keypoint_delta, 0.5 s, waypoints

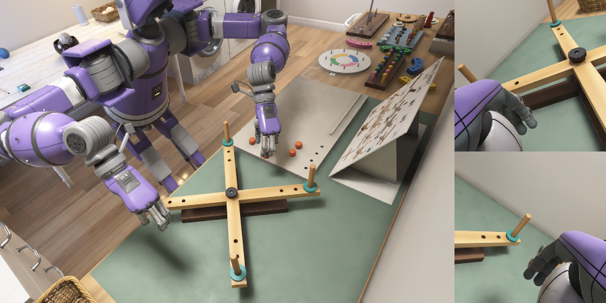R -223 536 361, 0 100 -1, 74 -1 -68, 48, tips 15 17 125, 24 80 126, 6 81 125, -10 40 66. L 45 624 652, -15 99 -3, -28 -1 96, 47, tips 15 -17 124, 24 -79 125, 6 -80 125, -10 -40 66. Base. Camera 736, -7 70 71, 99 10 0

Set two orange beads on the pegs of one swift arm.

R577532589505499490495499511t500502500i500493500m500493500r500500501 L589520556522502495527501514t500498500i500505500m500507500r500500499 B500500500
